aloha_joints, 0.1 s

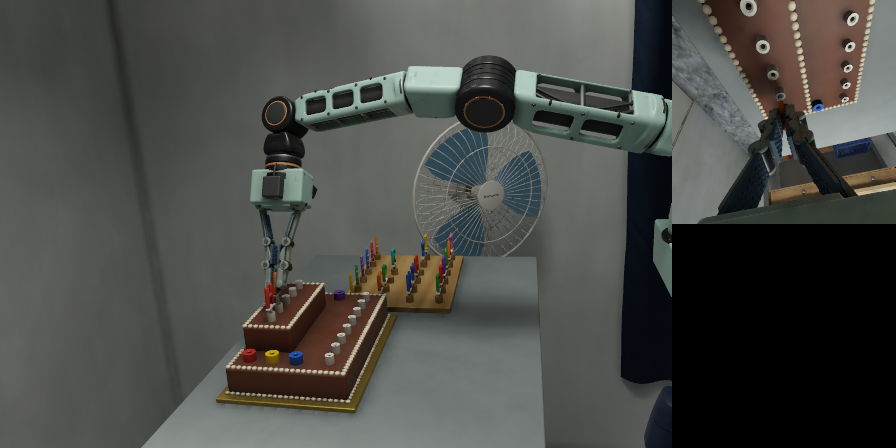R joints -12 69 -36 36 59 86 78, 723 142 162, 0 44 -90, -100 0 0, 6. Torso joints 442. Base. Camera 302 1108 539, 29 -92 -27, -96 -28 -8
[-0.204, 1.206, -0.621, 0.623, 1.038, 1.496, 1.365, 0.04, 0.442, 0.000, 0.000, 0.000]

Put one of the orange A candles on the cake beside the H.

[-0.201, 1.223, -0.622, 0.603, 1.032, 1.498, 1.377, 0.00, 0.441, 0.000, 0.000, 0.000]
